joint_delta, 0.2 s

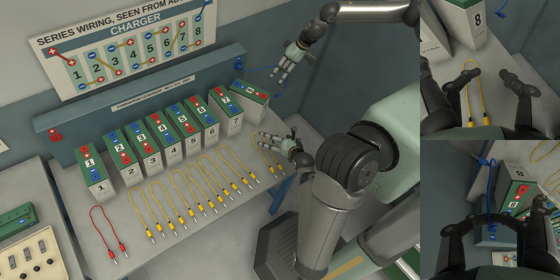R joints 93 35 -101 89 -58 -2 17, 650 -121 1002, 28 27 -92, -61 79 4, 0, tips 0 -8 129, 23 84 143, 0 3 130, -23 78 145. L joints -24 18 -40 120 20 -30 82, 411 15 856, 77 -36 -52, -46 -89 -7, 33, tips 0 26 145, 23 -102 129, 0 -25 146, -23 -102 129. Torso joints 813. Base. Camera -62 697 1918, 48 -31 -82, -52 -86 2

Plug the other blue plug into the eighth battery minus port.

R506516508539486485534500t500509494i500504496m500485490r500500500 L500500500500500500500501t500500500i500500500m500500500r500500500 B500500500
